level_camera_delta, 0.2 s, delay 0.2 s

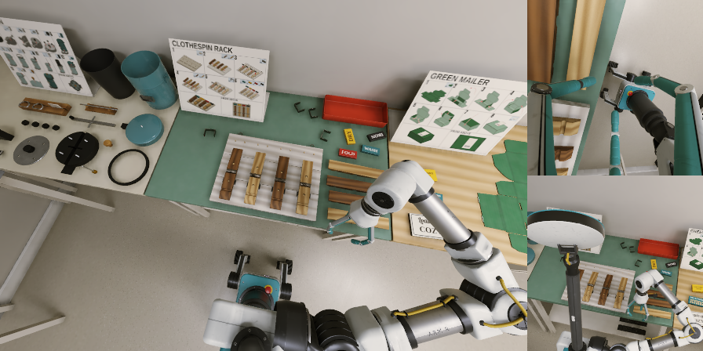R 280 726 69, -4 98 -21, -38 -21 -90, 75, tips 0 -44 199, 38 22 199, -38 22 199. Base. Camera 1633, -1 93 36, 100 1 0

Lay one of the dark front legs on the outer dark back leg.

R517504509508424514501t500500500i500500500m500501500 B500500500
